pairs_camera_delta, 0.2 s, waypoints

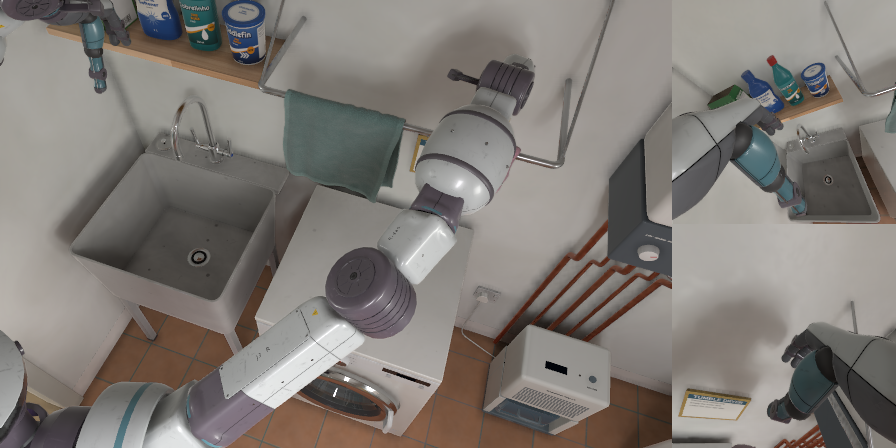R 379 -286 1100, 12 28 95, 58 -80 17, 76, tips 21 9 154, 30 106 154, 6 106 154. L -442 -322 944, -3 56 83, -3 83 -56, 119, tips 21 14 152, 30 -130 154, 6 -130 154. Camera 2265, 4 -56 -83

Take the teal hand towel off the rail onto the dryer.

R: position x=-3 y=-8 z=-26 rotation rx=+0.9 ry=+1.2 rz=+0.5 thumb thumb_x=+0 thumb_y=+0 thumb_z=+0 index index_x=+0 index_y=+1 index_z=+0 middle middle_x=+0 middle_y=+0 middle_z=+0 | L: position x=+0 y=+0 z=+1
